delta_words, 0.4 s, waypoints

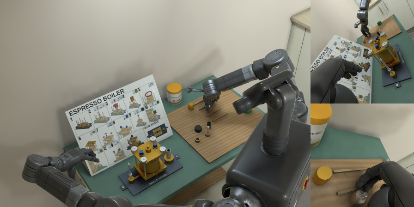R 187 1249 1375, 0 100 -1, 15 1 99, 27, tips 15 26 124, 24 70 126, 6 66 125, -10 40 67, -22 39 59. L -318 1072 858, 19 96 21, -61 28 -74, 96, tips 15 12 123, 21 -106 124, 4 -106 125, -13 -107 122, -28 -104 102. Base. Camera 1281, -4 66 75, 100 6 0

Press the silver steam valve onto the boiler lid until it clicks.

R right 0 close 5t499501500i499497499m500496499r500500500l501500500 L right 0 B500500500
